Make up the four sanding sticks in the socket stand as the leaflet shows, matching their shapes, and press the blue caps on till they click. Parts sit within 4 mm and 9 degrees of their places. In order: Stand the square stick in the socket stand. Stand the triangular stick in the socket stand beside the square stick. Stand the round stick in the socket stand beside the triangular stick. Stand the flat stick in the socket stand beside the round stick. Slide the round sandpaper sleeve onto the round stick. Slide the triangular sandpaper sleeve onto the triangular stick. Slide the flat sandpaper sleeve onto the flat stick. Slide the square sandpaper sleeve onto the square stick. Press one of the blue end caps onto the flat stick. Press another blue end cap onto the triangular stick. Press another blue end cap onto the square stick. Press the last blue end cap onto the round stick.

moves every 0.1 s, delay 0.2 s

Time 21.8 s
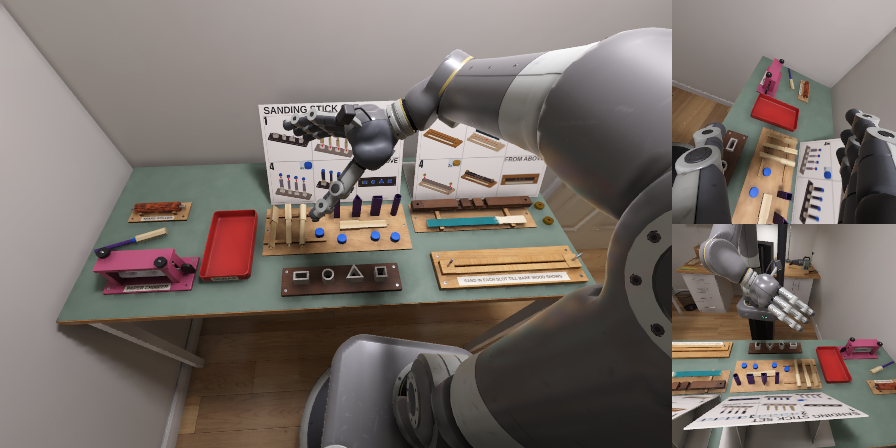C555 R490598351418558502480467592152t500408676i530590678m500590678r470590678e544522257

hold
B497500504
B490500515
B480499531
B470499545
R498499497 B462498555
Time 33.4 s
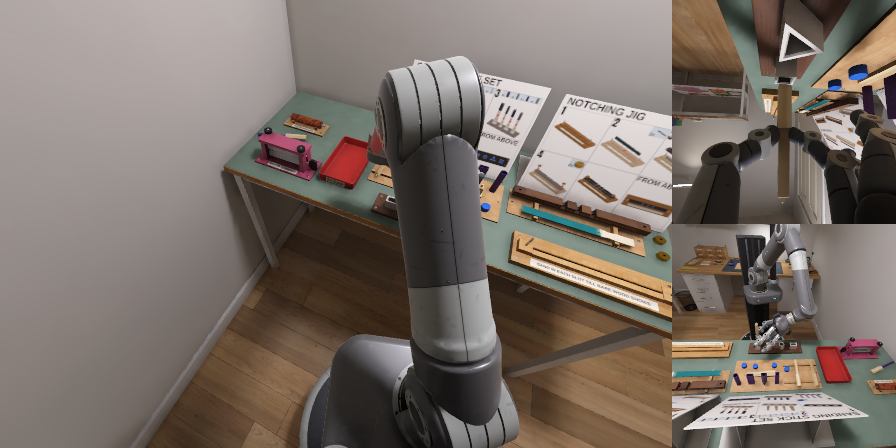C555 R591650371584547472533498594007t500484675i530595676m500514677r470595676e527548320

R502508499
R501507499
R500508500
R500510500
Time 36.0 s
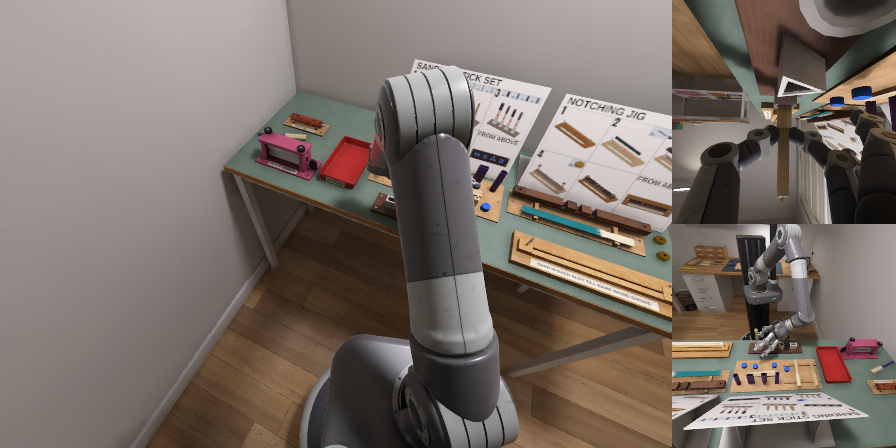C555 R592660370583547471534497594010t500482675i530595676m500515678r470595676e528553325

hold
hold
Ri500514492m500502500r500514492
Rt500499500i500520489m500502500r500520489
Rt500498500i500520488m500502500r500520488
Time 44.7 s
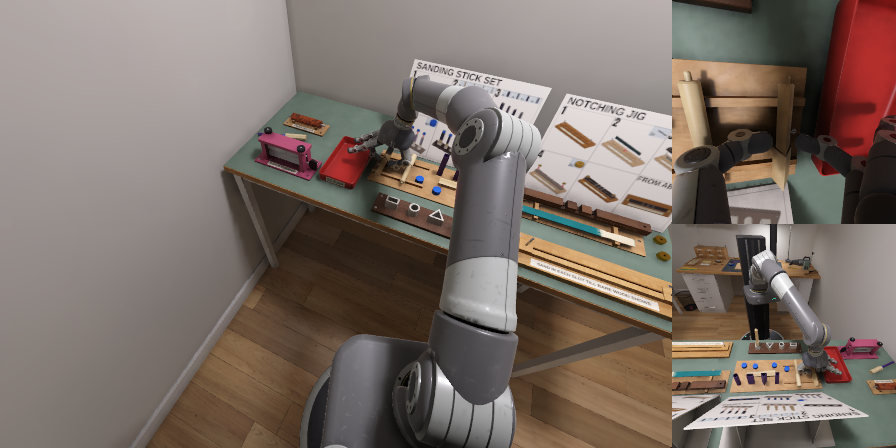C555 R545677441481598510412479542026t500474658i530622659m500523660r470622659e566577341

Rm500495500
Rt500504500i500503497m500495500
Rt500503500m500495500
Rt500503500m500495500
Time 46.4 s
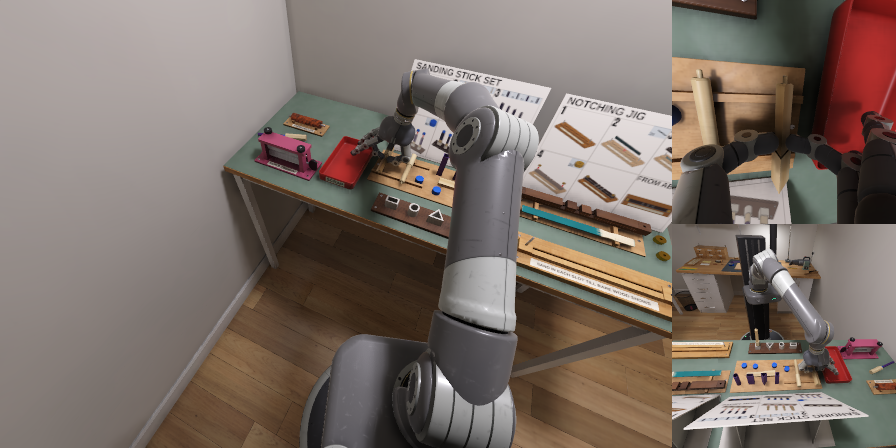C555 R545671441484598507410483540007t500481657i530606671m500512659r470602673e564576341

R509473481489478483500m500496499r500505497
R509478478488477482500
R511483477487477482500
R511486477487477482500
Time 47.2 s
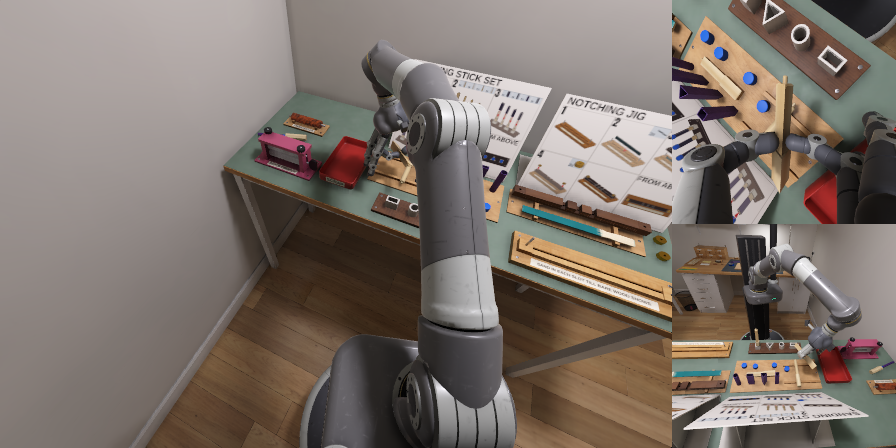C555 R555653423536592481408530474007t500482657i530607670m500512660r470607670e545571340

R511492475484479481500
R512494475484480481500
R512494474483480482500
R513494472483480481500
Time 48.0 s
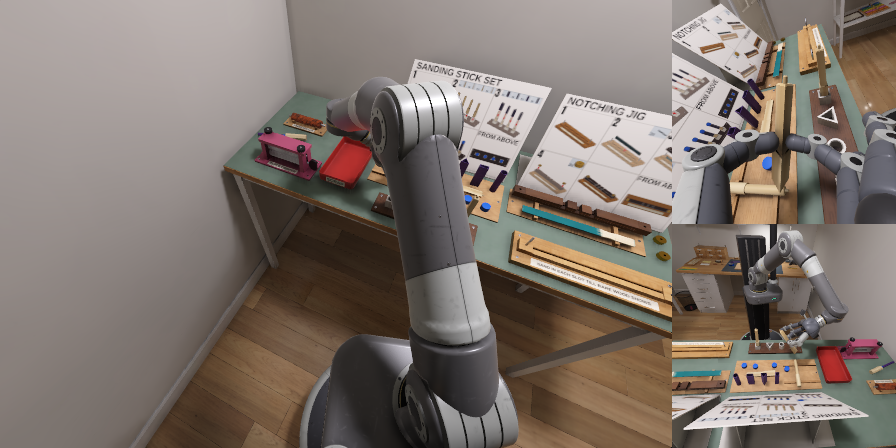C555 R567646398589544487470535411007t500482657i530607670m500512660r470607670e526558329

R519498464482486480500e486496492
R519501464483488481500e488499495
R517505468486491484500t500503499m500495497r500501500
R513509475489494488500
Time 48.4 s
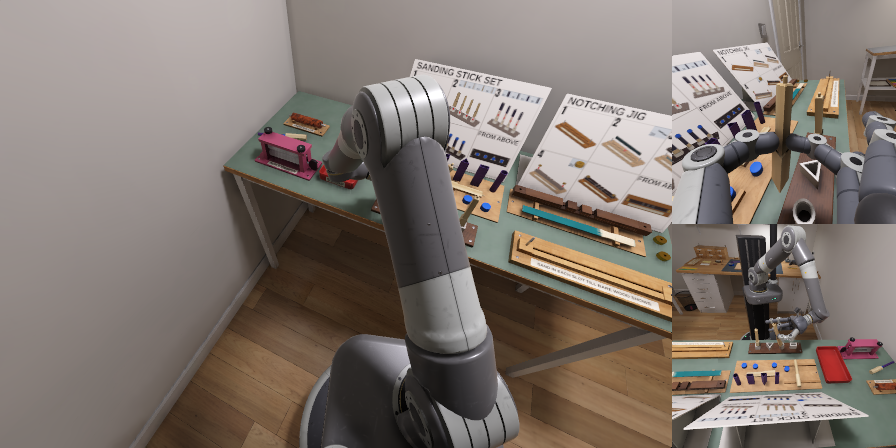C555 R576645384599514501499514401007t500482657i530607670m500512660r470607670e520556325

R508512486493496491500
R504513494496498494500
R501508498
R500503499499500500500
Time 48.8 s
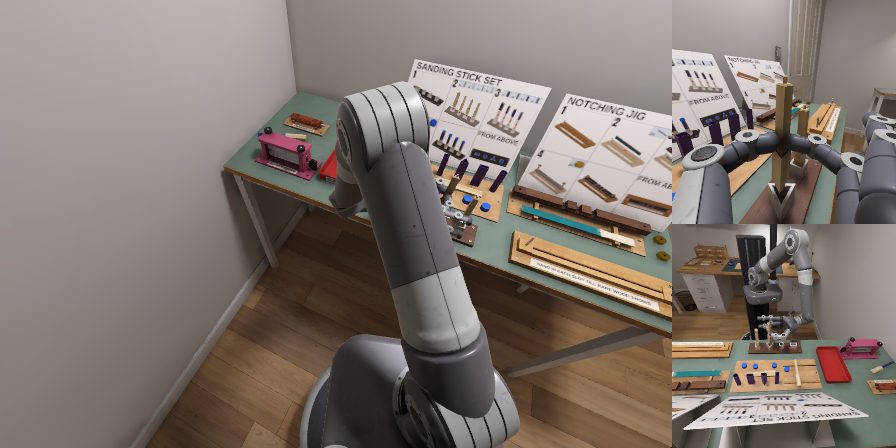C555 R580648377600501508508502400007t500482658i530607670m500512660r470608670e516559326

hold
hold
hold
R500503500
R499506499
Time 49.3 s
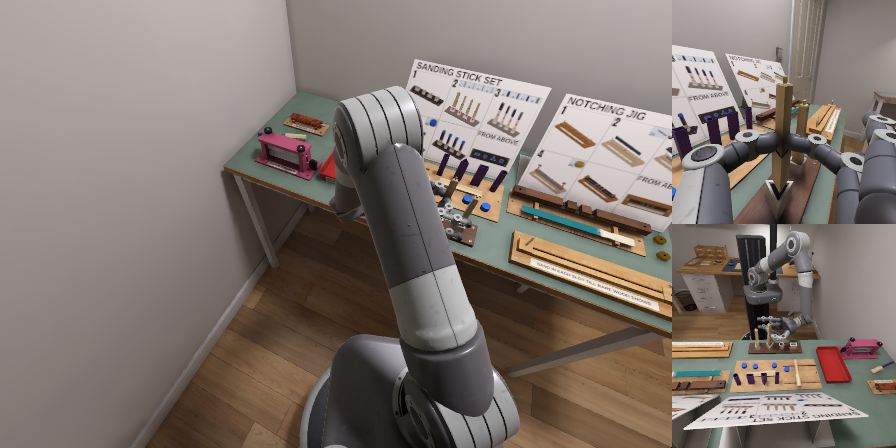C555 R580650376600500508508500400007t500482658i530607670m500512660r470608670e515561328

R499507500
R499507500
R500509500
R500510500
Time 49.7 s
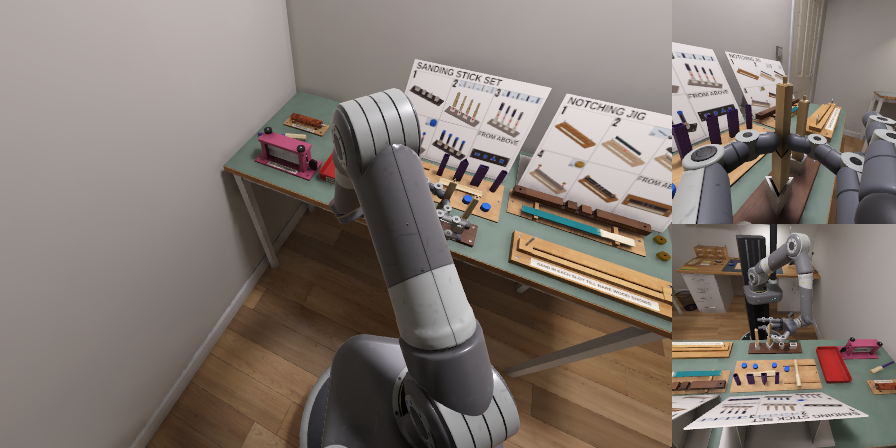C555 R579652376600500508508500400007t500482658i530607670m500512660r470608670e515562329

R500511499
R500512499
R500510500
R500508500499500500500
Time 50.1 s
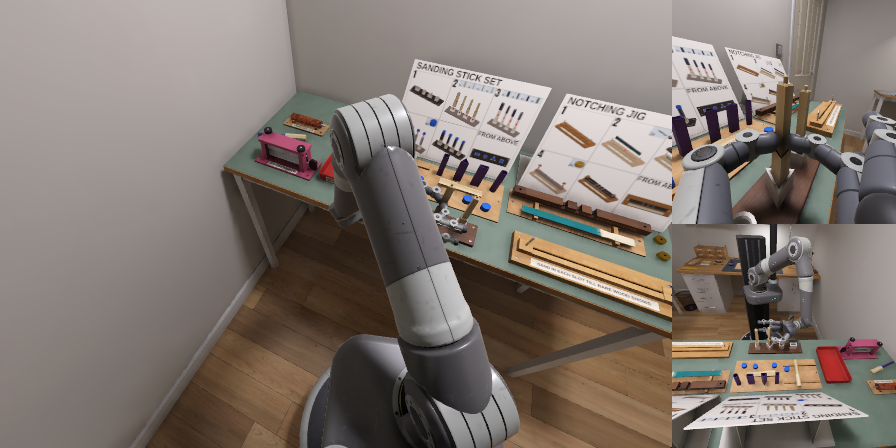C555 R579656376600500508508500400007t500482658i530607670m500512660r470608670e514566331

hold
hold
R500501500500500500500t500502499m500496498
Rt500501500m500499500
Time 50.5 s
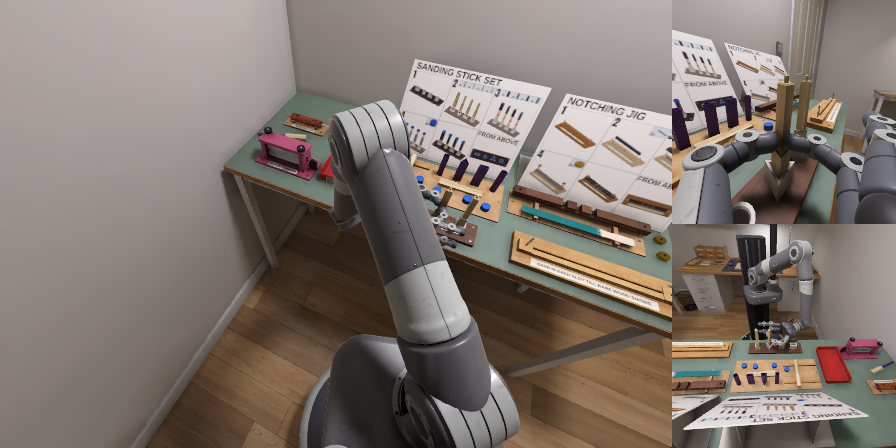C555 R579659376600500508508500400006t500482658i530607670m500512660r470608670e514568333

Rt500499500m500501500
Rt500498500m500502500
Rt500496500m500504500
Rt500495500m500505500
Rt500492500i500508494m500510500r500508494
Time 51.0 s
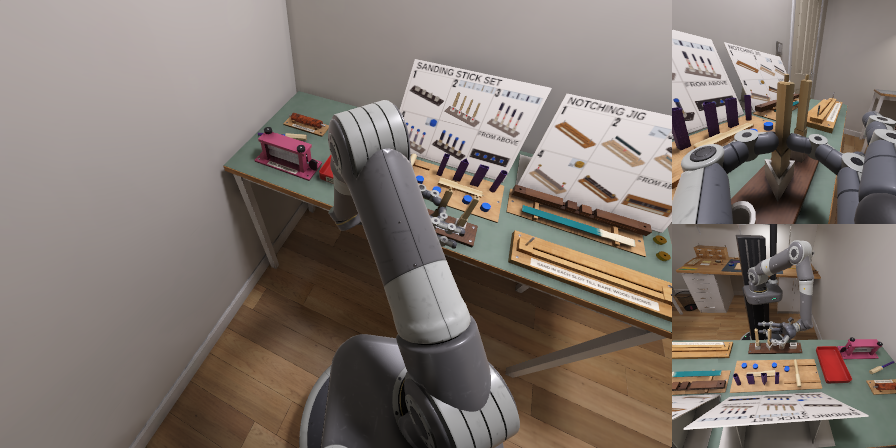C555 R579660376600500508508500400009t500481658i530607670m500514660r470608670e514569333

Rt500495500i500512491r500512491
Ri500513490r500513490
Ri500510493r500510493
Ri500506495r500506495
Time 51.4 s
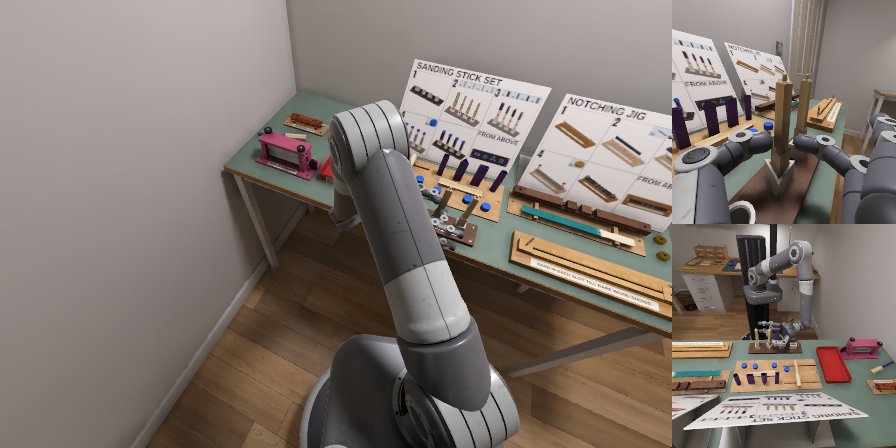C555 R579660376600500508508500400025t500474658i530616664m500523660r470616664e514569333

Ri500503497
hold
R496498499r500501499
R491497499i500501499e499498498
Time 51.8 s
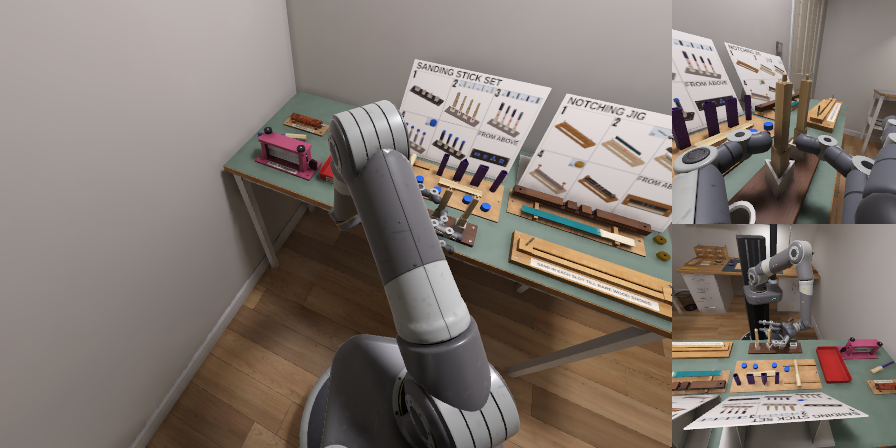C555 R579660376600500508508500400027t500474658i530623658m500524660r470624658e514569333

R487496499
R486495499
R487495499501501501500
R490496500502501501500
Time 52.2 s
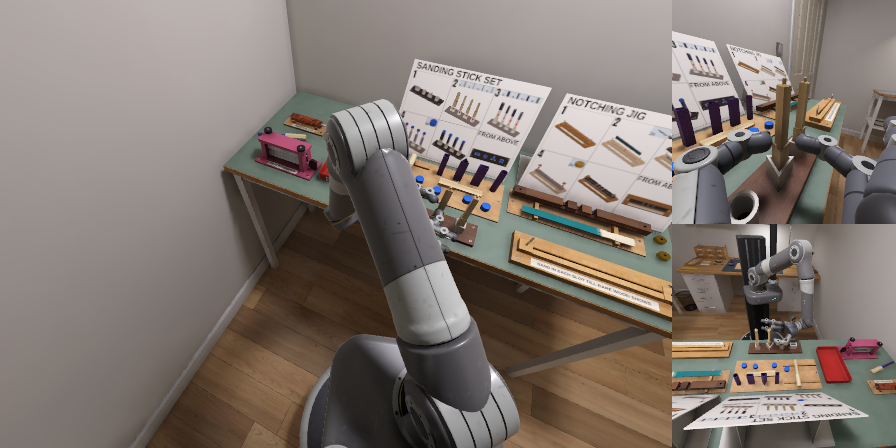C555 R575658376600500508508500400027t500474658i530624657m500524660r470624657e513568332

R496498500502501501500
hold
hold
R500500500
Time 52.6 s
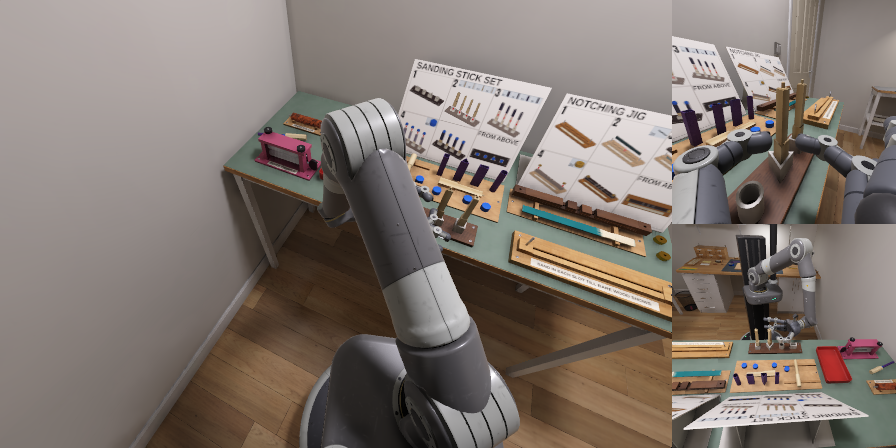C555 R571657376600501506506502400027t500474658i530624657m500524660r470624657e511566330

hold
Rt500493508m500508507
Rt500474519m500528518
Rt500450520m500551519
Rt500445510m500555509
Rt500461501
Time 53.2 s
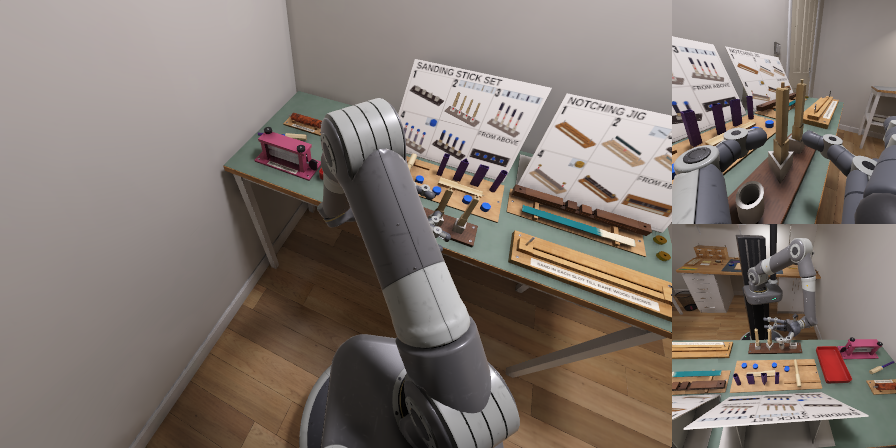C555 R571657376600501506506502400060t500459671i530624657m500542674r470624657e511566330

Rt500479497m500518497
Rt500489497
hold
R500499500t500502499m500496500
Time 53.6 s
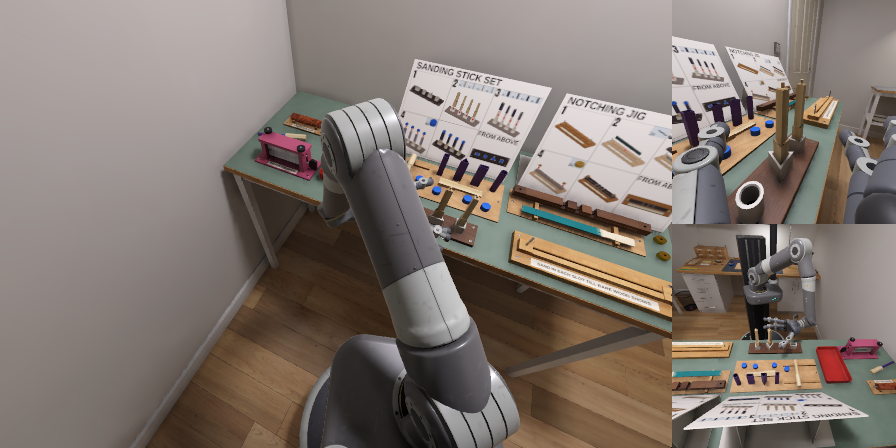C555 R571657376600501506506502400152t500411677i530624657m500589678r470624657e511566330

R496494501503502502500t500511500m500488500
R492488503508504505500t500511500m500488500
R490481509514508510500t500510499m500489499
R490476516518511513500t500508499m500489499
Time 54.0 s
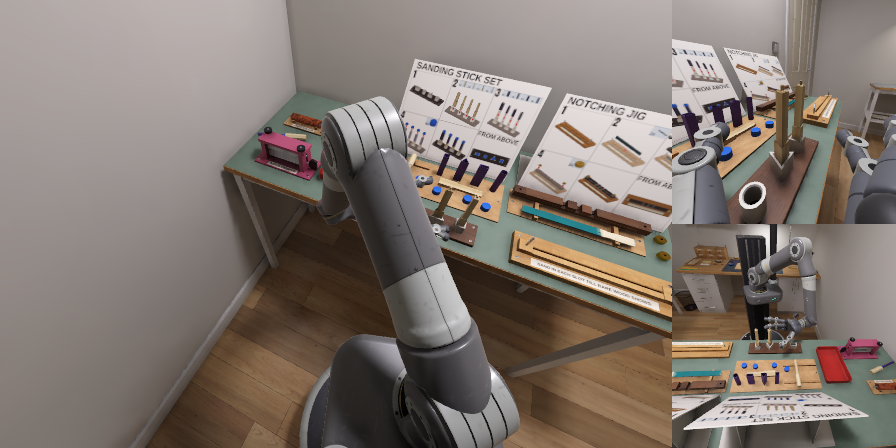C555 R570655376600503504504506400142t500416677i530624657m500581679r470624657e511565330

R492477522520512515500t500507500m500489500
R495481525521512516500t500506500m500488500
R497485527522512516500t500507500m500487500e525488498
R498489527522512516500t500507499m500488500
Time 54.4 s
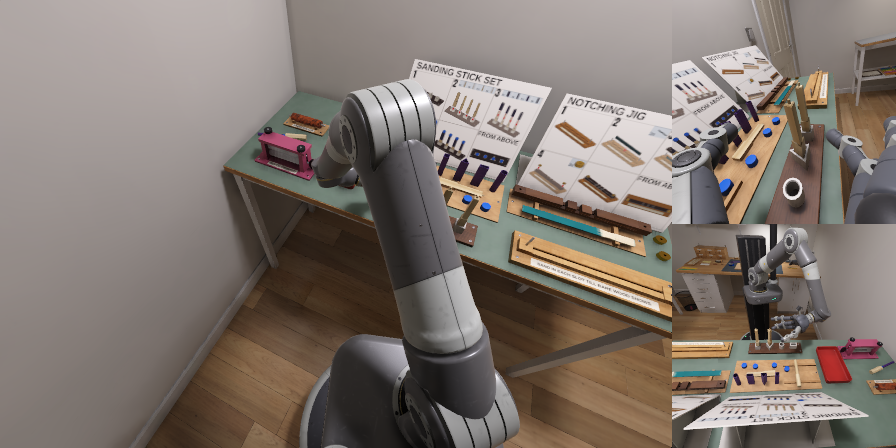C555 R566645385596527491481536408116t500426676i530624657m500566678r470624657e520556325

R499493526522512516500t500508499m500488500
R500495525522512516500t500508499m500488500
R501497525522512516500t500509500m500488500
R501499525522512517500t500510500m500488500
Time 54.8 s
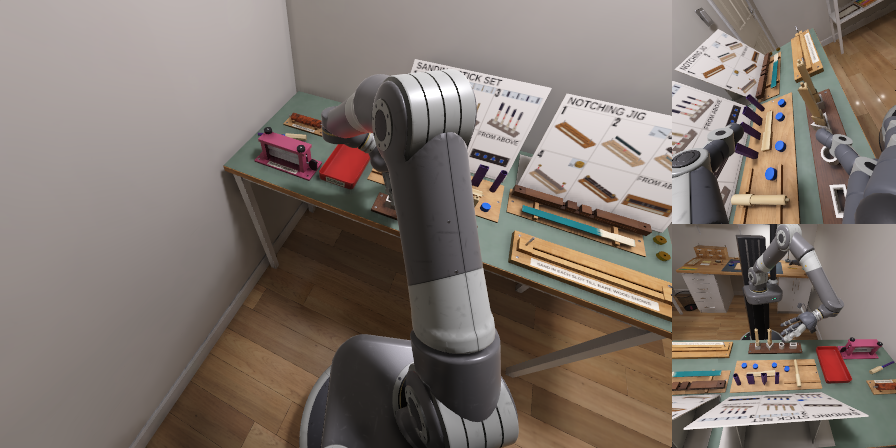C555 R565643395586550487457554428095t500434676i530624657m500553678r470624657e528553325

R501501524522512517500t500510500m500488500
R502502523523512516500t500510500m500488500
R502504522523512516500t500510500m500488500
R502506522523512517500t500512500m500488500
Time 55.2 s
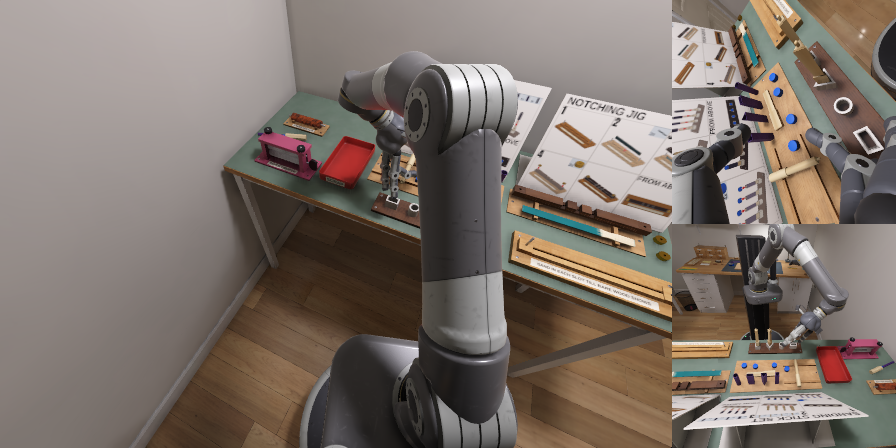C555 R565643406568573493431560459071t500444676i530624657m500538678r470624657e537551324

R502508522522512517500t500512500m500489500
R502510521522512517500t500512500m500495500
R501513521523511517500t500512500m500496500
R501515520523511516500t500512500
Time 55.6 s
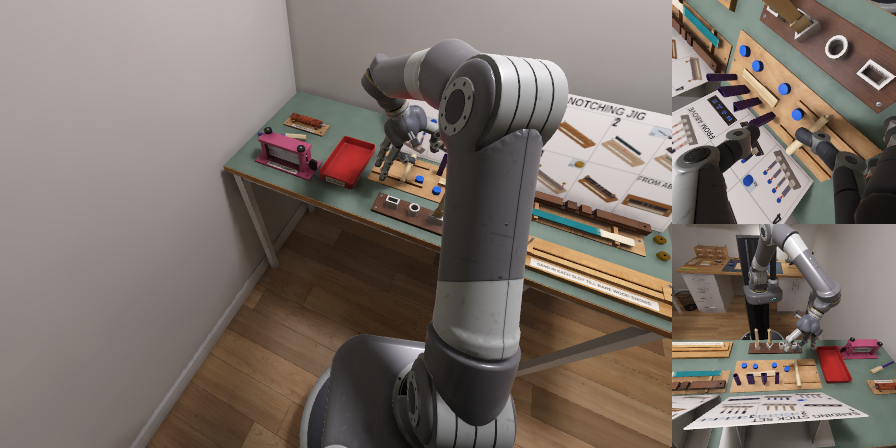C555 R565645417549587509413549494044t500457676i530624657m500524678r470624657e547548321

R502518519523512516500t500512500
R501523518522512517500t500508500
R502527515521510516500t500502499i500499501m500494498r500499502
R501529510519509514500t500503500i500501500m500499500r500501500e507501500
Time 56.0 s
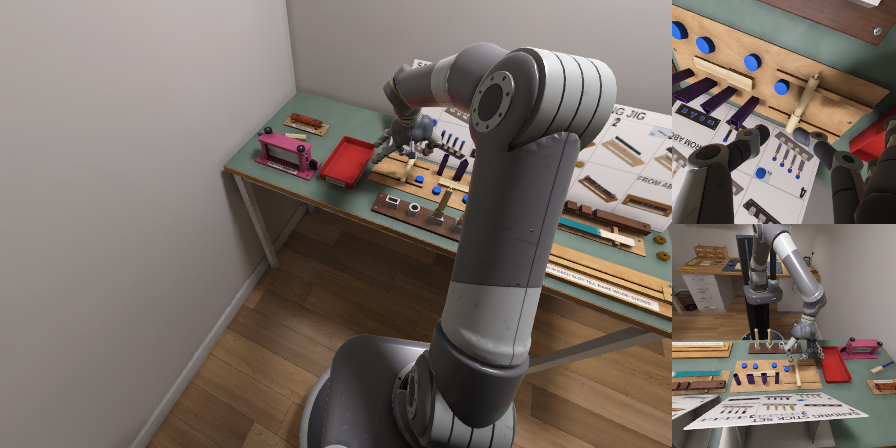C555 R566652427531589532406524525029t500470676i530624657m500522678r470624657e554545318

R499525504514507510500t500501500i500500501m500498500r500499500e501501501
R499519500509504506500t500504499i500496503m500496499r500498502
R499511498505501503500t500501500i500499501m500501500r500501499
Rt500502499i500499500m500498499r500500501
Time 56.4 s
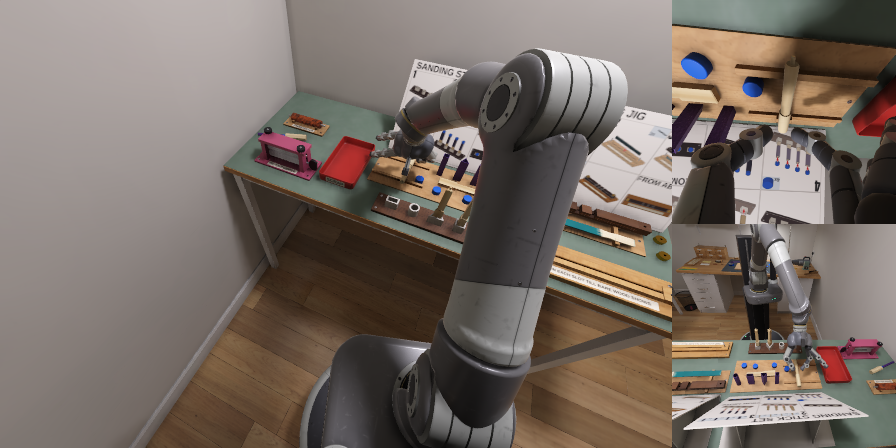C555 R566663431522584550409499541023t500473676i530625657m500519678r470623658e557545318

Rt500502501i500502498m500504501r500500499
Rt500501500i500501499m500499500r500500499
Rt500503499i500497503m500495498r500497503
Rt500501501i500501499m500502501r500502499
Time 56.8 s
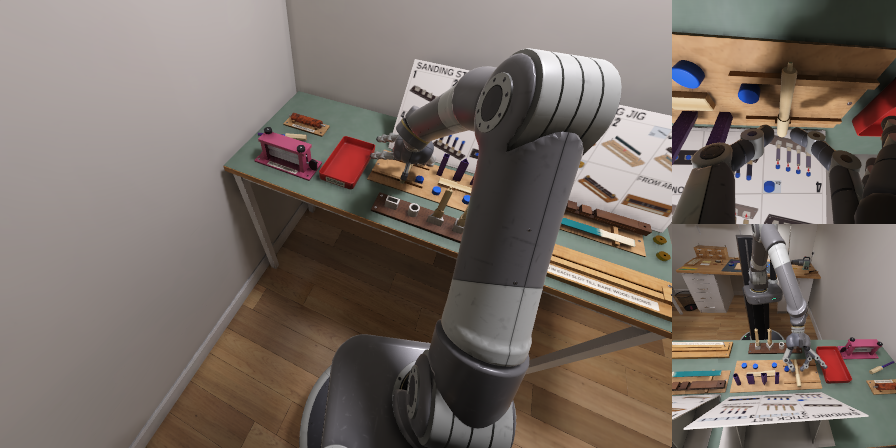C555 R566664431520583552409496541021t500475675i530624657m500519677r470623658e556545318

Rt500501501i500501499
Rt500500501
R500501500
R501506500
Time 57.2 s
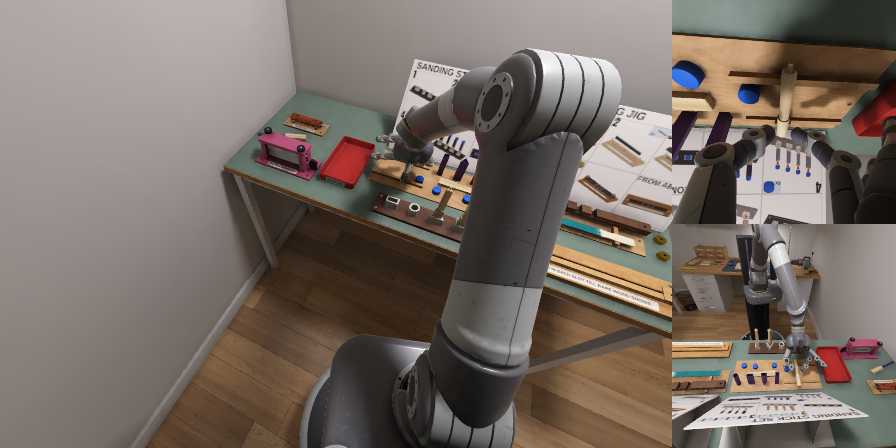C555 R566664431520583552409497541021t500476676i530624657m500520678r470625657e556545318

R501511499
R500514499
R500514499
R501513500
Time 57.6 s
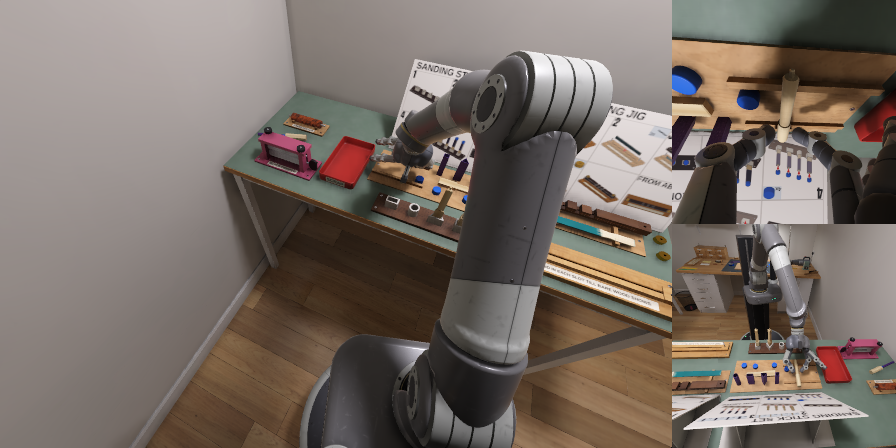C555 R566669431520583552409497541021t500476676i530624657m500521678r470625657e555547320

R500510500t500504500m500495500
R500506499t500505500
Rt500505500m500494500
Rt500505500m500494500
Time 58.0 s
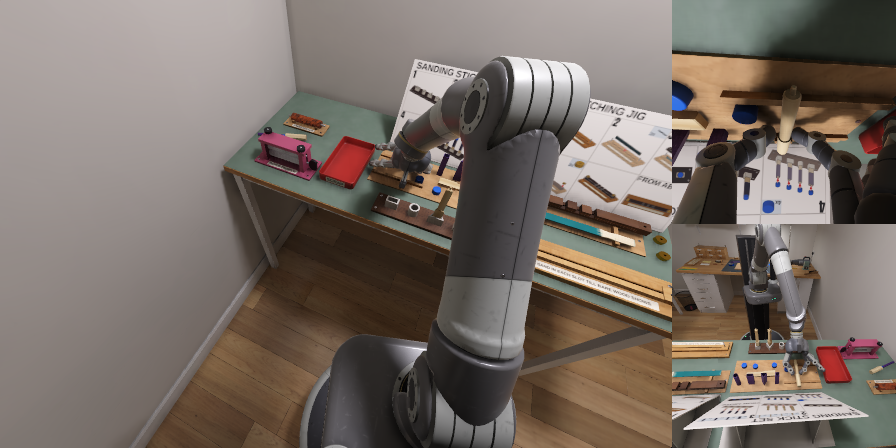C555 R566673431520583552409497541018t500478676i530624657m500519678r470625657e553548322

Rt500505498m500492497r500499500
Rt500515493i500495505m500476488r500497503
Rt500525487i500493506m500462477r500493506
Rt500528485i500493506m500458474r500493506
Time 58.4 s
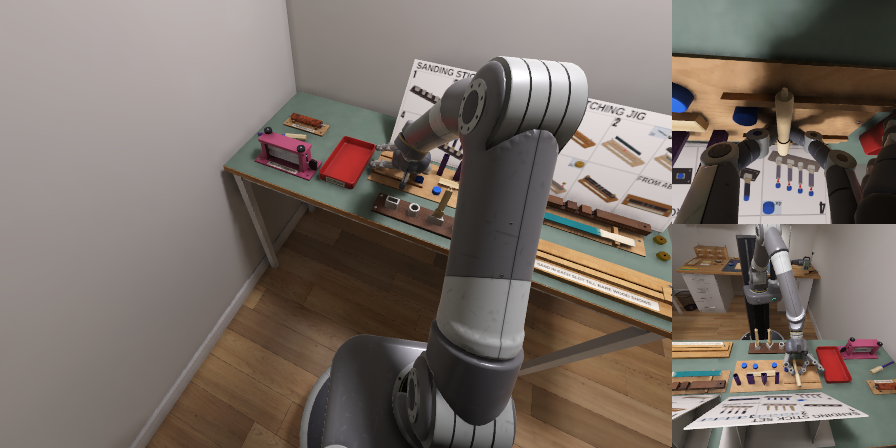C555 R566673430520583552409497541011t500481676i530624657m500516679r470624658e553549322

Rt500528486i500492506m500458474r500490508
Ri500492506r500492506
R500498500i500492506
R500492500i500492505r500497502
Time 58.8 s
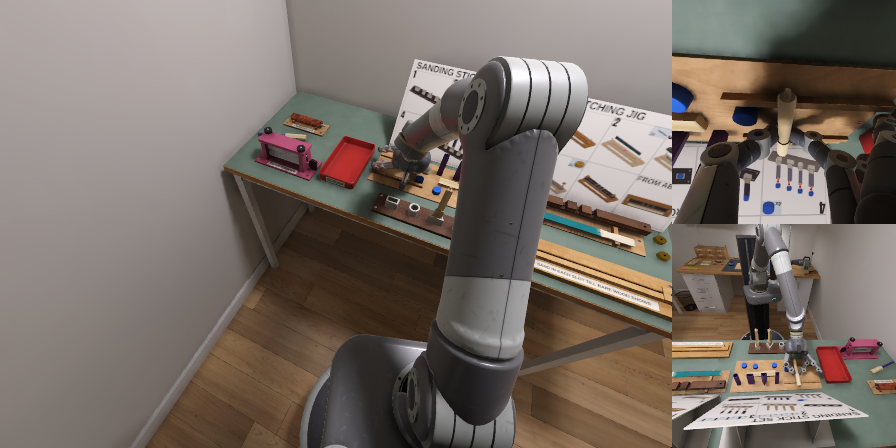C555 R566673431520583552409497541009t500483675i530615665m500515678r470613667e553549322

R500485500500499499500i500492505
R500475498499495494500
R499467496498489488500i500493504
R498463492497484483500
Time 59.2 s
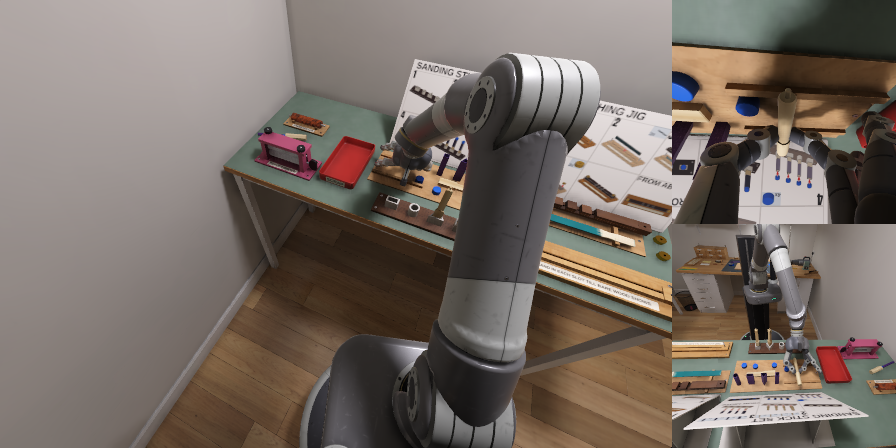C555 R566668430521582552408498539009t500483675i530606671m500515678r470606671e554547320

R498464488497482479500
R497467486496481477500i500497501
R497469486494481477500
R498472485493482476500i500497501
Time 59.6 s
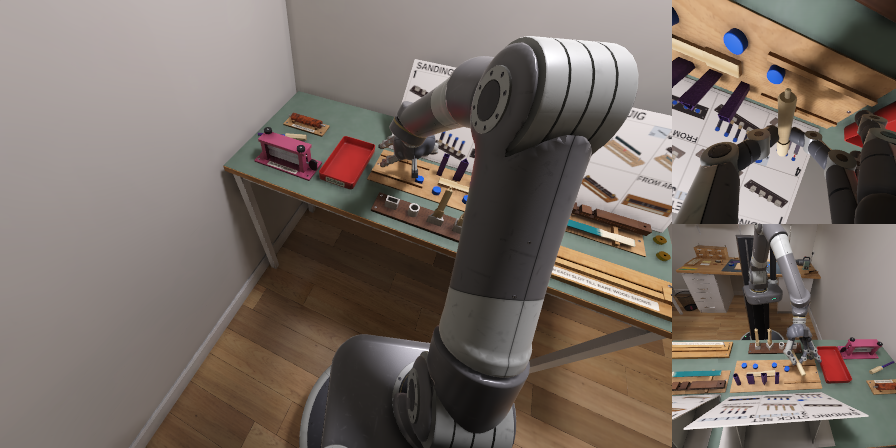C555 R566652426530578555405526515009t500483675i530600674m500515678r470606672e550540311

R498474484493482476500i500496501
R497475483492482477500
R498476483491483477500
R498478483490483477500
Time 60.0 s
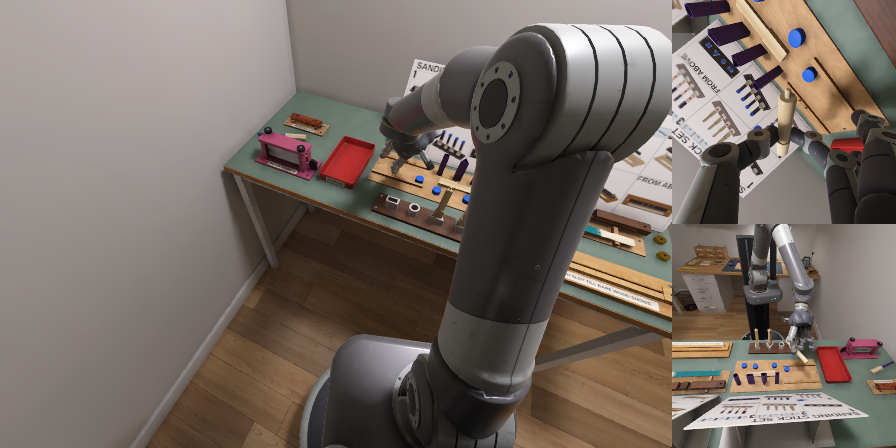C555 R565640419540571558420558484009t500483675i530595676m500515678r470606672e545533301

R497479482489483477500
R497480480488484478500
R497481479487484478500
R498483478486483478500
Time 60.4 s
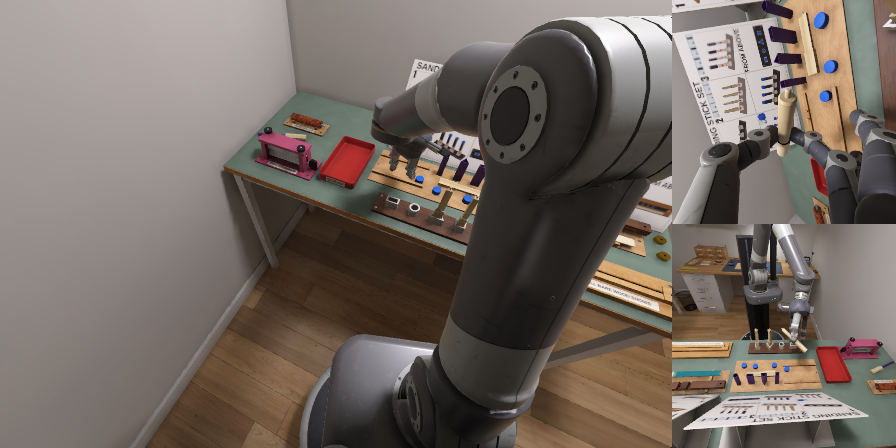C555 R564629410549564559458577452009t500483675i530594676m500515678r470606672e542528289

R498485477486483479500
R498488474486484479500
R497493472485484479500
R496502473484484480500
